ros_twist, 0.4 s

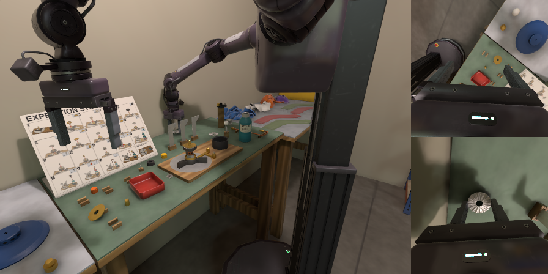R 578 -397 29, 0 0 -100, -99 17 0, 50. L 469 367 280, 0 0 -100, 100 1 0, 110. Base. Camera 150 704 434, 20 -91 -36, -98 -21 -4

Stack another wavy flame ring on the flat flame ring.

right_twist: {linear: {x: -0.075, y: 0.131, z: 0.174}, angular: {x: 0.00, y: 0.00, z: 0.00}}
right_gripper: {position: 0.041}
left_twist: {linear: {x: -0.003, y: -0.001, z: 0.001}, angular: {x: 0.00, y: 0.00, z: 0.00}}
left_gripper: {position: 0.110}
cmd_vel: {linear: {x: 0.000, y: 0.000}, angular: {z: 0.000}}
